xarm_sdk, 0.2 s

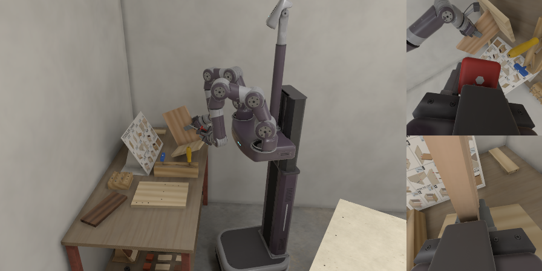R 371 -455 959, 75 -42 -51, -49 -87 0, 22. L 313 -102 1087, 20 -95 -25, 55 32 -77, 46. Base. Camera 605 1523 1908, -15 -88 -45, -98 17 0
right.set_servo_cartesian([371.4, -454.6, 959.4, 179.7, -59.4, -28.8])
right.set_gripper_position(202)
left.set_servo_cartesian([313.0, -101.9, 1087.5, -108.2, 35.8, -179.2])
left.set_gripper_position(414)
base.move(0.0, 0.0, 0.0)

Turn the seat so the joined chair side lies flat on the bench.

right.set_servo_cartesian([368.4, -454.0, 953.1, 179.5, -65.9, -25.1])
right.set_gripper_position(0)
left.set_servo_cartesian([312.5, -101.4, 1088.2, -108.0, 35.8, -179.1])
left.set_gripper_position(324)
base.move(0.1, 0.1, 0.0)
